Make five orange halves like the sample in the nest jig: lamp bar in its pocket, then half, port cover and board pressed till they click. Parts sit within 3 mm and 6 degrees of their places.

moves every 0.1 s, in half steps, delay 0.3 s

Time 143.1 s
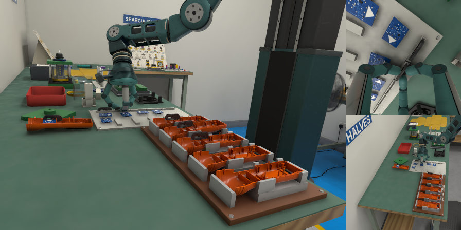C515 R456554447497600506457493590014t500485637i513507636m487508636e512475445

R502500500
Rt500500499m504498500
Rt500503497i497498497m503498497
Rt500506495i494497494m506497494
Rt500508495i492495493m507496493
R502490500
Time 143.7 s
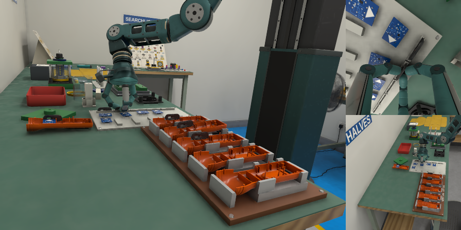C515 R457554447497600506458493590011t500485638i511506637m489506638e512475445

R502472500502500502500i493495494
R500444500504500510500t500506497i495497497m506497497
R504422498505500516500
R519424477503500516500
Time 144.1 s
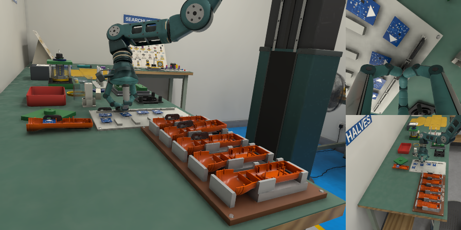C515 R457553447497600506458493590003t500489635i507504634m492505634e513475445

R546450440500500510500t500506496
R567478412498500500500
R577498399498500488500
R575506400497500484500
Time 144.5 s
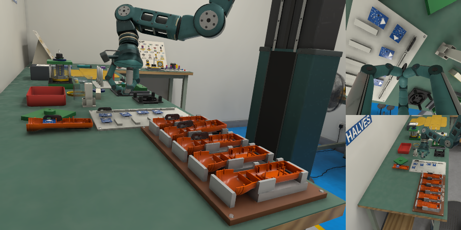C515 R459538444487599508459487590002t500489636i507504634m493504634e522479443

R575506400498500486500
R577504399498500490500
R579502399
R579502399
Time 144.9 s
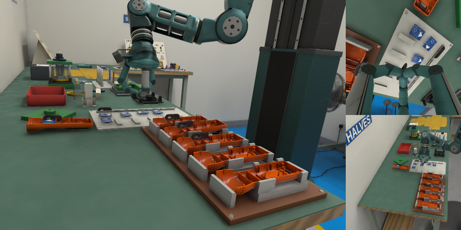C515 R475537423494600508458491590002t500489636i507504634m493504634e536483437

R579500399
R577500399
R577500399
R575500400
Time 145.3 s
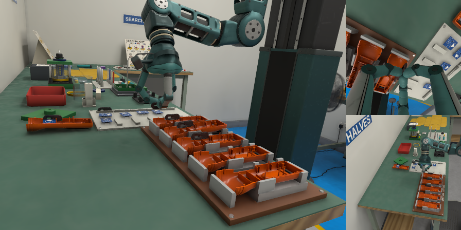C515 R492538401497600508457492590002t500489636i507504634m493504634e547484436

R577500397
R575502402
R569502408
R554504428
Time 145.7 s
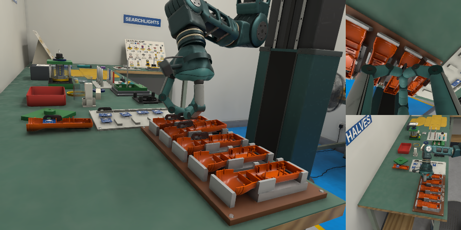C515 R506537383497600508457492590002t500489636i507504634m493504634e550484437

R532508453
R515508475
Rt500506497i495496497m505497496
R500500498498498498500
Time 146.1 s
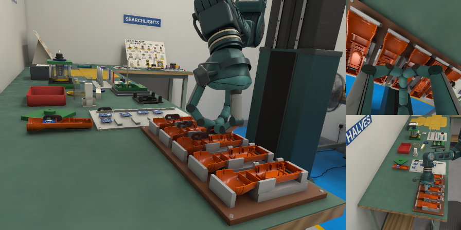C515 R522538363497600507457492590002t500489636i507504634m493504634e548484433

Ri495496496
Rt500506496i496496496
R500510500i496496496
R500526500i496496496
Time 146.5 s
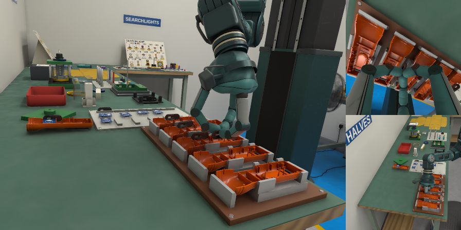C515 R523539361497600507457493590002t500489636i507504634m493504634e547484432

R500534502i496496496
R500530502i496496496
R500522500i496496496
R498514500i496496496
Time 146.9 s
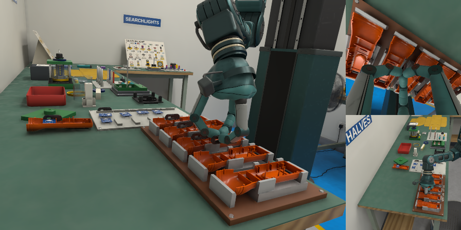C515 R523542361498600506457493590002t500489636i507504634m493504634e547484432

R498508498i496496496
R500506500i496496496
R500504500i496496496
Ri496496496
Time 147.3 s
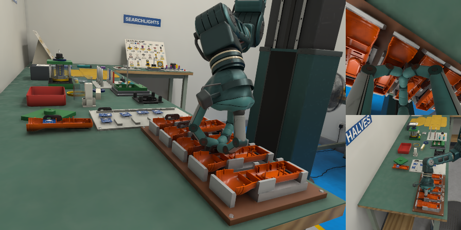C515 R523547361498600506457493590002t500489636i507504634m493504634e547484432

Ri496496496
Ri496496497
Ri496496497
Rt500503498i498498498m502499498
Rt500499500i499500500m501500500
Ri501500500m499500500
Rt500498500i502501500m498501500
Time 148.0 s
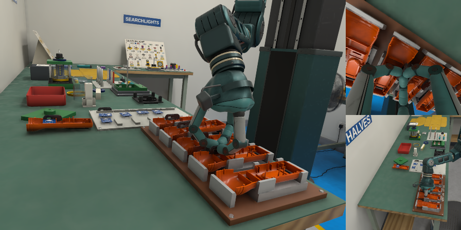C515 R523547361498600506457494590002t500488636i507504634m493504634e547484432

Rt500498500i502501500m498501500
R500500500t500497500i502501500m498501500
Ri502501500
hold
R500488500
R500470500
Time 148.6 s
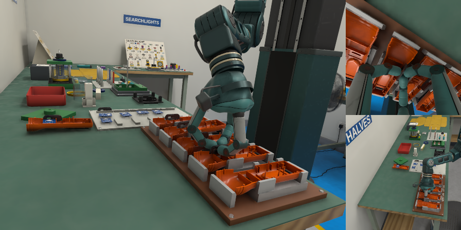C515 R523547361498600506457493590007t500485636i509505634m491505634e547484432

R488458512t500501500i501501500m498501500
R465456535i502501501m498501501
R440466562i502501502m497501501
R423484581i502501502m498501501
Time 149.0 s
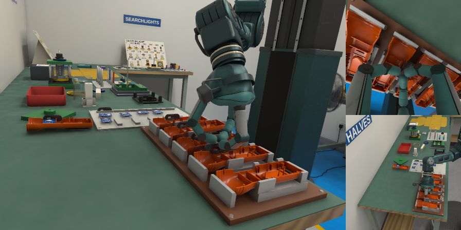C515 R523543361498600506457493590009t500484636i510506634m490506634e547484432

R415498591t500500501
R411502591m499501501
R411502591502500502500
R409500591
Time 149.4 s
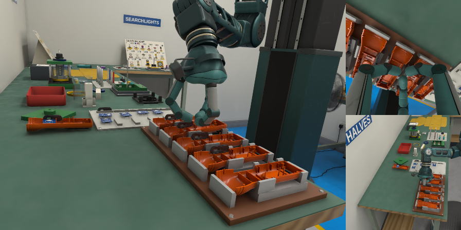C515 R512538373498600506457494590012t500485636i512507635m488507635e548484435

R409500593
R409502593
R409502593
R409500593
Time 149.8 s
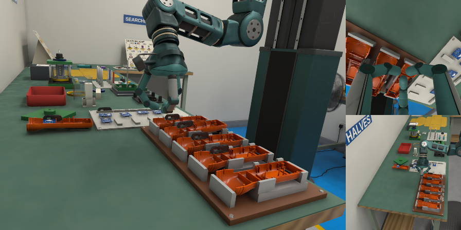C515 R490538395497600505457494590013t500485637i512507636m487507636e546484435

R409500593
R409500593
R411500591502502500500
R411500591
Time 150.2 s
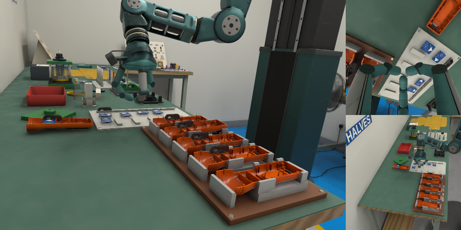C515 R471538415497600506457494590013t500485637i512507636m487507636e533482434

R419506583
R434516568
R459524543
R483526519
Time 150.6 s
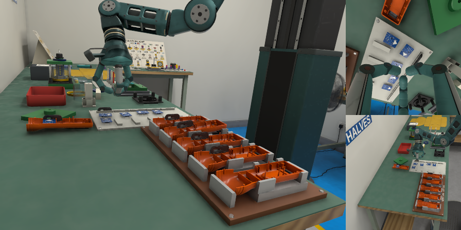C515 R452538435498600506458494590013t500485637i512507636m487508636e514476439

R498520504
hold
R502502498
hold
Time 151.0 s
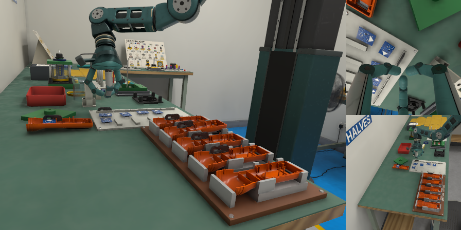C515 R445543443498600506458493590013t500485637i512507636m487508636e502469444

hold
R496522496
R494544492
R496546492
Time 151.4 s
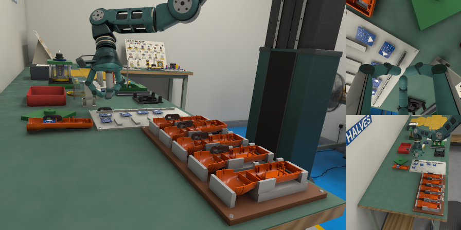C515 R445544442497600507458493590013t500485637i512507636m487508636e502470444

R496534494
R498524498
R500514500
hold
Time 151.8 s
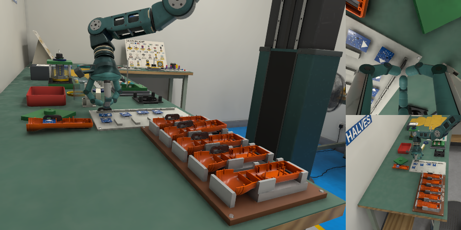C515 R444552441498600507458493590013t500485637i512507636m487508636e499467444

hold
Ri501500501
hold
Rt500503500i498499501m502499501
Rt500505500i496498500m504498500
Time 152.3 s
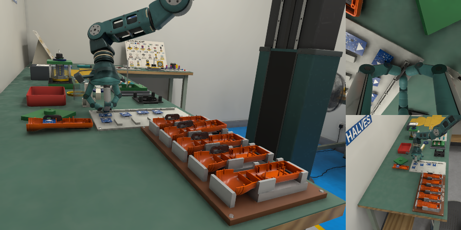C515 R444554441497600507458493590013t500485637i512507636m487508636e496465445

R500500498t500501500
Rt500503497i497498497m503498497
Rt500505495i494496494m506496494
R500502498t500508494i491495492m508495492
R500498498i492495493m508495493
R500480498t500508495
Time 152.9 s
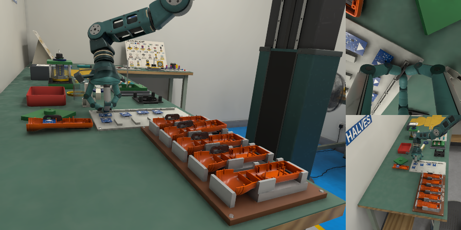C515 R444554441497600507458493590011t500486638i512507638m488507638e496465445

R500456496
R506428492t500506497i495497497m504498499
R519418481
R546442450
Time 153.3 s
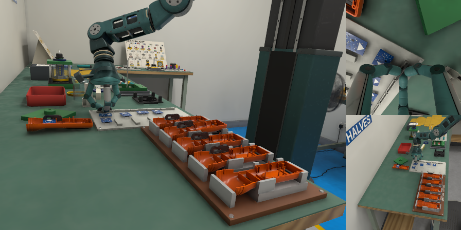C515 R444554441498600506458493590006t500486637i510506636m493504633e497466444

R575476420t500506496m504498497
R589496403
R591500401
R589500401
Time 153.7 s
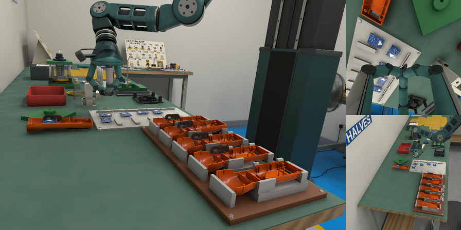C515 R446539438497600506458493590002t500488636i507504634m493504633e508473441

R589502403
R589502405498498500500
R589500405
R587500403
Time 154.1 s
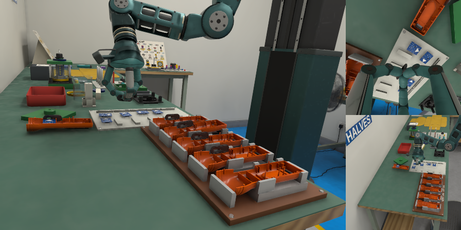C515 R467538415497600507458492590002t500488636i507504634m493504633e527481434

R587500403
R587500403
R587500403
R587500403
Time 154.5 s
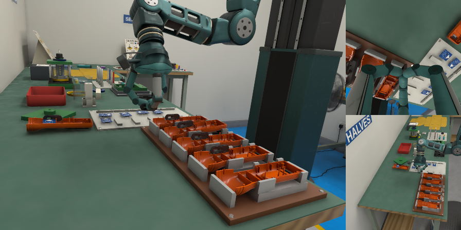C515 R486538394497600507457492590002t500488636i507504634m493504633e541483433

R587502401
R587502401
R585500403
R581500407
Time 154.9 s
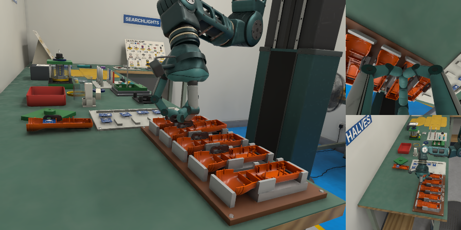C515 R505537373497600507457492590002t500488636i507504634m493504633e545484432

R573502416
R550506440
R527508465
R512506486
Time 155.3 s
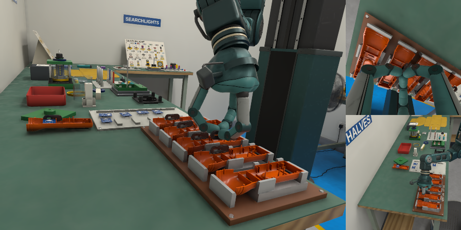C515 R521538355497600507457492590002t500488636i507504634m493504633e544483425

hold
R498500500
hold
R498504500
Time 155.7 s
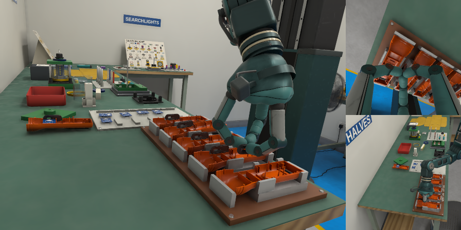C515 R531539344497600507457493590002t500488636i507504634m493504633e544482420

R500518500
R500532500
R500532500
R500524500
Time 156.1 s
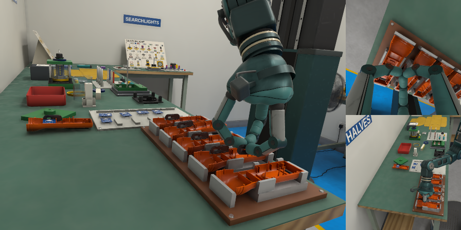C515 R531539344497600506457493590002t500488636i507504634m493504633e544482420

R500516500t500505497m505498497
R500512500
R500508500
R500506500
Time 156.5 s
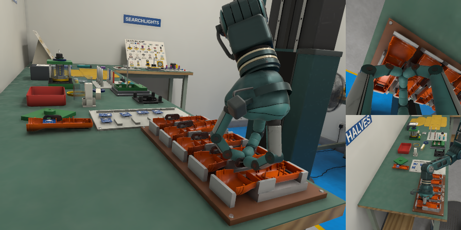C515 R531545344497600507457493590002t500488636i507504634m493504633e544482419

hold
hold
Rt500504498i497498498m504498497
Rt500501499i499499499m501499499
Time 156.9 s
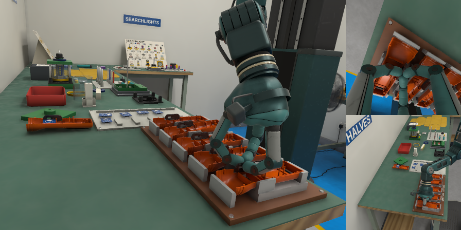C515 R531547344497600506457493590002t500488636i507504634m493504633e544482419

R500502500t500499500i501500500m499500500
Rt500498500i501501500m499501500
Rt500498500i502501500m498501500
hold
R500496500
R500478500
R500456500
R502440498496500498500i502501501m498501501
